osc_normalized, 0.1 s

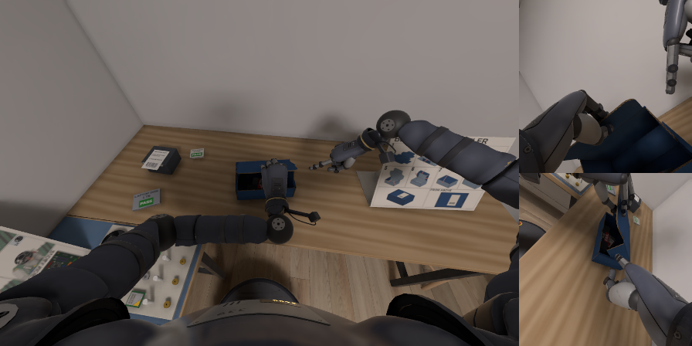R 509 -297 166, -6 -20 -98, 28 94 -21, 0, tips 30 83 86, 27 147 93, 5 40 64, -9 38 59, -21 38 55. L 502 -60 201, 81 7 -58, -58 7 -81, 0, tips 15 -38 124, 21 -51 126, 4 -51 125, -13 -49 122, -27 -49 109. Base. Head -1 52. Camera 125 -1 663, 61 -1 -79, -1 -100 0

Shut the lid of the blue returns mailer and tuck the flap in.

[0.000, 0.000, 0.000, 0.000, 0.000, 0.000, 1.00, 0.000, 0.000, 0.000, 0.000, 0.000, 0.000, 0.000, 0.000, 0.000, 0.000, 0.000, 0.000, 0.000, 0.000, 0.000, 0.051, 0.009, 0.027, 0.001, 0.076, -0.001, 1.00, 0.000, 0.000, 0.000, 0.000, 0.000, 0.000, 0.000, 0.000, 0.000, 0.000, 0.000, 0.000, 0.000, 0.000, 0.000, 0.000, 0.000, 0.000, 0.000, 0.000]
